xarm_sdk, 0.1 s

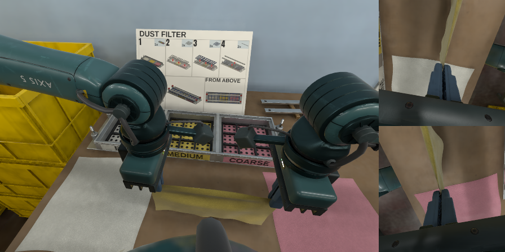R 282 -135 135, 0 1 -100, 100 -5 0, 2. L 293 90 135, 0 0 -100, -100 6 0, 2. Base. Head 6 43. Camera 112 8 464, 73 7 -68, 10 -100 0
right.set_servo_cartesian([281.8, -134.8, 135.5, -179.8, -0.4, 87.2])
right.set_gripper_position(18)
left.set_servo_cartesian([292.7, 90.0, 134.7, 179.7, 0.1, -93.3])
left.set_gripper_position(18)
base.move(0.0, 0.0, 0.0)
head.move(5.6, 43.0)

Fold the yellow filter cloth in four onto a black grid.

right.set_servo_cartesian([286.1, -135.4, 129.5, -178.8, -0.2, 87.2])
right.set_gripper_position(0)
left.set_servo_cartesian([295.9, 90.2, 128.6, 178.7, 0.4, -92.8])
left.set_gripper_position(0)
base.move(0.0, 0.1, 0.0)
